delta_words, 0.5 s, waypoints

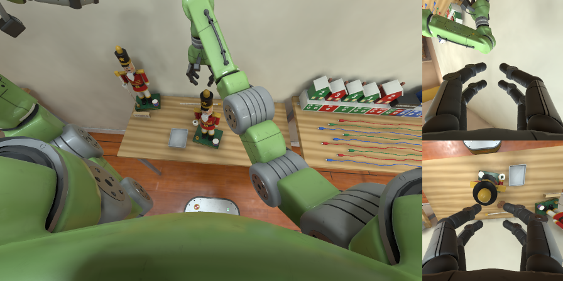R -31 471 495, 0 100 0, -99 0 13, 37, tips 18 -27 146, 18 27 146, -18 27 146, -18 -27 147. L -203 109 356, 67 30 68, -66 -19 73, 22, tips 18 19 146, 18 -19 147, -18 -18 146, -18 19 147. Base. Camera 931, 0 90 43, 100 0 0

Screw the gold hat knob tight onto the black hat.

R right 4 down 14 near 19 ccw 40 open 1i500500500m500500500r500500500 L right 0 open 1t500501500i500499500m500500500r500500499 B500500500
